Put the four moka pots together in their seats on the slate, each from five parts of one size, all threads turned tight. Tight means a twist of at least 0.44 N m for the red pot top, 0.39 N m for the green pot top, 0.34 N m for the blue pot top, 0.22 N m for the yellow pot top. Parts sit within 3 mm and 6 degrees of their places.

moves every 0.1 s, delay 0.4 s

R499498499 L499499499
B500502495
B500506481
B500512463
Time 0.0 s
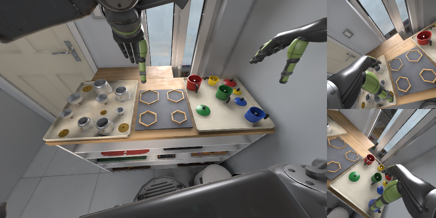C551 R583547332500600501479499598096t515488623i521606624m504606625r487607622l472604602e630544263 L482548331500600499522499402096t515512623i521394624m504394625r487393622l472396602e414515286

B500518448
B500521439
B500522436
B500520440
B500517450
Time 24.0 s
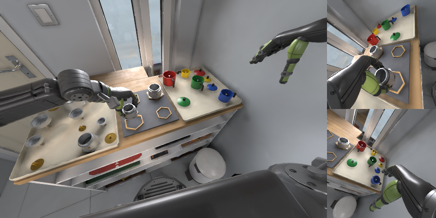C551 R583548332500600501479499598096t515488623i521606624m504606625r487607622l472604602e630545264 L464595326501600499447500415051t515487625i524421625m506421625r490458556l478458551e380551269

L538512516501511499500e532508524
L536517515501505499500t503477496r500499500
L527523511
L516525507
L506519502
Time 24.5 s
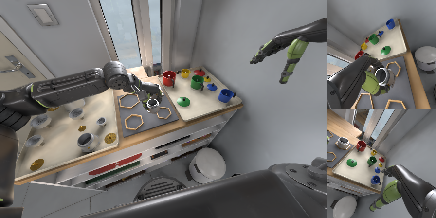C551 R583548331500600501479499598096t515488623i521606624m504606625r487607622l472604602e630545263 L489598337502600499426501432051t515487625i524421625m506421625r490458556l478458551e398553287

L501510500
L499503499
L499501499
hold
hold
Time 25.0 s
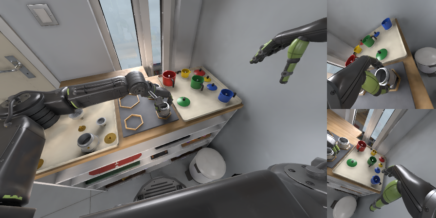C551 R583547331500600501479499598096t515488623i521606624m504606625r487607622l472604602e630545263 L499610342502600499425501434051t516487625i524421625m506421625r490457556l478458551e410559294

hold
hold
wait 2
L498498497
hold
hold
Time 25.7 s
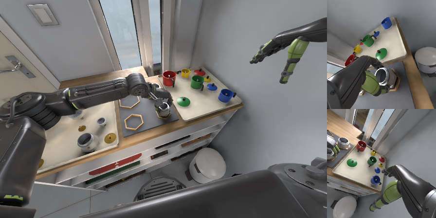C551 R583547331500600501479499598096t515488623i521606624m504606625r487607622l472604602e630545263 L500611342502600500425502434051t516487625i524421625m506421625r490457556l478458551e410560294

hold
L499500499500500502500
L499502499499500503500
L500504499
L499506499
L499506499
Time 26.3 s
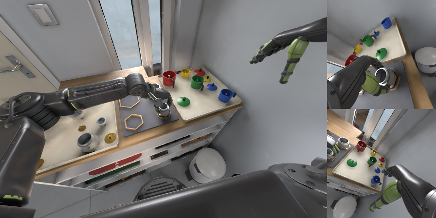C551 R583547331500600501479499598096t515488623i521606624m504606625r487607622l472604602e630545263 L499611341502600500425501434051t516487625i524421625m506421625r490457556l478458551e410560294

L499505499
L499504499t501478496
hold
hold
hold
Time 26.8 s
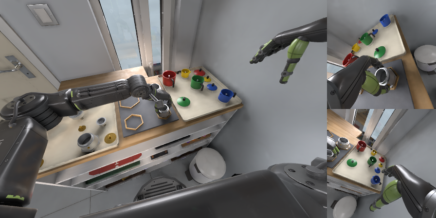C551 R583547331500600501479499598096t515488623i521606624m504606625r487607622l472604602e630545263 L499614341500600499425499434051t516486625i524420625m506421625r490457556l478458551e411561294

L499499498500499500500t500483498i499509499m499508498
Lt500494500i500503500m500503500
L499499499500499500500t500501500i500499500m500499500
Lt501503500i500497500m500497500
L499497499t501505500i500495500m500495500
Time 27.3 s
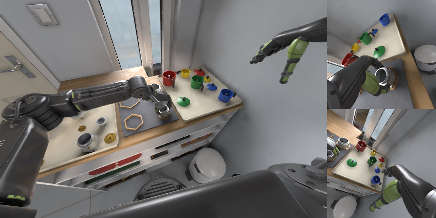C551 R583547331500600501479499598096t515488623i521606624m504606625r487607622l472604602e630545263 L499615341500600499425499434051t516486625i524420625m506420625r490457556l478458551e411562294

L499494498t500517499i500483499m500483499r500500503l500502504
L499484498t500524498i499479499m500476500r500501504l500501503
L498474499t499519498m500481500r500502507l501502506
L490472500r500501504l501500503e493482498
L480477501500499500500i500497500r499499503l500500503
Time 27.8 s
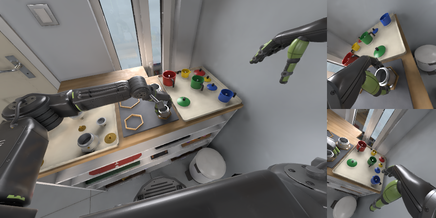C551 R583547331500600501479499598096t515488623i521606624m504606625r487607622l472604602e630545263 L499614341500600499426499433060t516491625i524415626m506416626r490457556l478458551e411562294

L467485503500494500500r500500502l500500502
L457491504500488500500r500500502
L450494505500486500500
L447495506500487500500r500501501l501500501
L445496506500487500500r500501501e471497476
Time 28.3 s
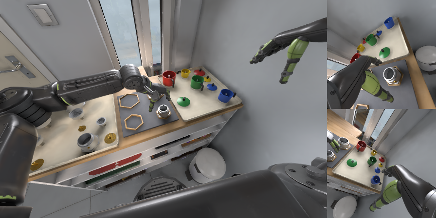C551 R583547331500600501479499598096t515488623i521606624m504606625r487607622l472604602e630545263 L493603342500600499427499432096t515512623i523394624m506394626r490458563l478460557e407555293

L446497506500488500500e473496475
L445497506501488500500r500500501l500501501e475497475
L445497506500488500500r500500501
L445496506500487500500
L446496506500487500500
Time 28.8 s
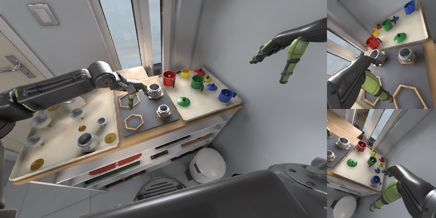C551 R583547331500600501479499598096t515488623i521606624m504606625r487607622l472604602e630545264 L466601345500600499446499416096t515513623i523396625m506394626r490459565l479460559e392554282

L445496506500488500500
L444496506500488500500
L445496506501488500500e489496481
L445496506501487500500
L445496506500487500500
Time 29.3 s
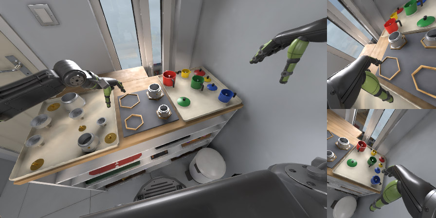C551 R583547331500600501479499598096t515488623i521606624m504606625r487607622l472604602e630545264 L436600349500600499467499406096t515513623i523396625m506394626r490460566l479461560e380553268

L445496506500488501500
L444496506500488501500
L445497506500487500500
L446497506501487500500
L447496506501487500500e500496499
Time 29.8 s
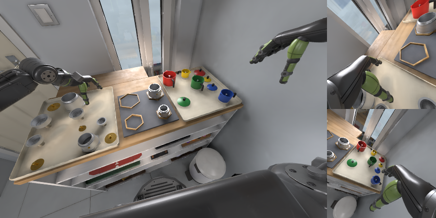C551 R583547332500600501479499598096t515488623i521606624m504606625r487607622l472604602e630545264 L406598353501600499490499401096t515513623i523396625m506394626r490460566l479461560e375553259

L453498505501488500500
L461501504501489501500
L473509503
L482513502500498501500
L492511500
